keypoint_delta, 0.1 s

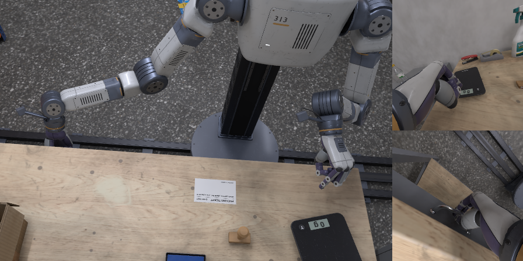R -392 1164 521, -4 41 -91, 1 91 41, 0, tips 14 48 120, 21 53 124, 5 50 122, -13 52 121, -28 61 109. L 419 918 385, -16 86 -49, -41 39 82, 0, tips 22 -44 80, 17 -48 125, 6 -43 74, -10 -40 66, -22 -38 60. Camera 1922, 7 86 51, 100 -8 0

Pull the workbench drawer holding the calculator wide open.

R501503509500500500500500500t507532480i499480489m500495497r501495498l501498500 L499499501501501499501501499t500500500i499500500m500500500r500500501l500500500
